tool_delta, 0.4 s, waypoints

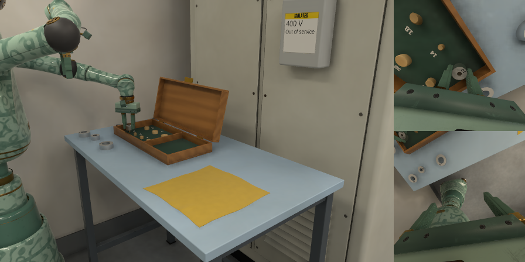R -473 149 1175, 0 100 0, 46 0 -89, 110. L -337 452 1500, -1 100 0, -97 0 24, 31. Base. Camera 489, 0 30 95, 100 1 0

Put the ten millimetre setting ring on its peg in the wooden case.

R500500500 L501500514500500500515
